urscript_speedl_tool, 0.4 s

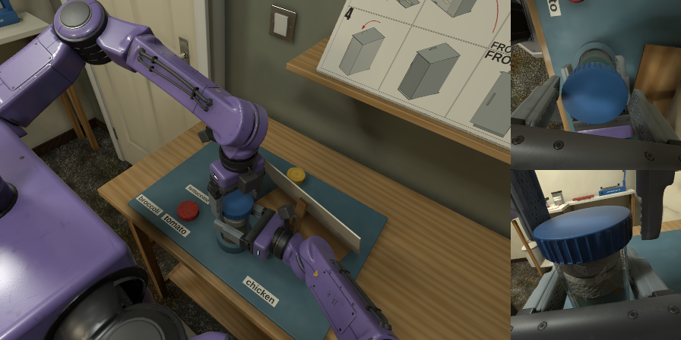R -17 578 398, -84 8 54, 55 0 84, 69. L -4 519 391, 0 100 0, 80 0 59, 86. Base. Camera 682, 5 73 68, 100 -7 0

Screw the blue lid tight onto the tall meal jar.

speedl(in_tool([0.000, 0.000, 0.000, 0.00, 0.00, 0.00]), a=5) # right
rq_move(94) # right
speedl(in_tool([-0.001, -0.001, 0.000, 0.00, 0.00, -0.01]), a=5) # left
rq_move(130) # left
set_base([0.000, 0.000, 0.000])
